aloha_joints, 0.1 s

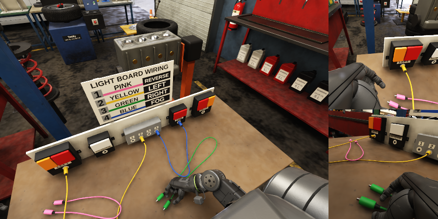R joints -33 20 0 116 61 -56 -20, 270 -142 15, -22 51 -83, 92 39 0, 12, tips 12 22 105, 13 57 105, 5 37 62, -8 34 55, -18 33 50. L joints -18 57 13 109 82 -59 28, 420 342 171, -10 -64 -76, -96 -14 24, 26, tips 12 -12 104, 13 -66 106, 5 -36 62, -8 -34 55, -18 -33 50. Torso joints 800. Base. Head -27 45. Camera 124 -36 693, 63 -32 -70, -46 -89 0
[-0.308, 0.998, 0.231, 1.907, 1.428, -1.030, 0.497, 0.32, 0.012, -0.012, 0.104, 0.013, -0.066, 0.106, 0.005, -0.036, 0.062, -0.008, -0.034, 0.055, -0.018, -0.033, 0.050, -0.568, 0.345, 0.003, 2.029, 1.064, -0.982, -0.344, 0.15, 0.012, 0.022, 0.105, 0.013, 0.057, 0.105, 0.005, 0.037, 0.062, -0.008, 0.034, 0.055, -0.018, 0.033, 0.050, 0.800, 0.000, 0.000, 0.000, -0.472, 0.779]

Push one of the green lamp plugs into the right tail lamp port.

[-0.308, 0.998, 0.231, 1.906, 1.429, -1.030, 0.497, 0.33, 0.013, -0.012, 0.104, 0.013, -0.067, 0.105, 0.005, -0.037, 0.062, -0.009, -0.034, 0.055, -0.017, -0.033, 0.050, -0.567, 0.340, -0.004, 2.020, 1.058, -0.975, -0.350, 0.07, 0.012, 0.026, 0.105, 0.013, 0.053, 0.105, 0.005, 0.037, 0.062, -0.009, 0.034, 0.056, -0.018, 0.033, 0.050, 0.800, 0.000, 0.000, 0.000, -0.472, 0.779]
